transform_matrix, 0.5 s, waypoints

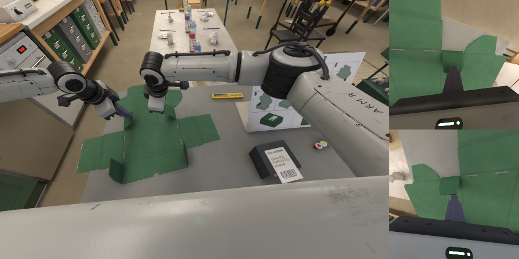R 535 108 76, 30 15 -94, -95 13 -28, 0. L 533 257 64, 30 -12 -95, 88 41 22, 0. Base. Head -5 57. Camera 139 -6 513, 54 -5 -84, -9 -100 0
right matrix: -0.079 -0.951 0.299 0.535 -0.980 0.129 0.153 0.108 -0.184 -0.281 -0.942 0.076; gripper: 0.000
left matrix: -0.366 0.882 0.296 0.533 0.903 0.414 -0.117 0.257 -0.226 0.224 -0.948 0.064; gripper: 0.000
base: 0.000 0.000 0.000
head: -0.089 0.996

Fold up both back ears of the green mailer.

right matrix: -0.439 -0.865 0.243 0.454 -0.881 0.467 0.071 0.095 -0.174 -0.183 -0.968 0.076
left matrix: -0.674 0.712 0.198 0.486 0.698 0.701 -0.146 0.246 -0.243 0.040 -0.969 0.079
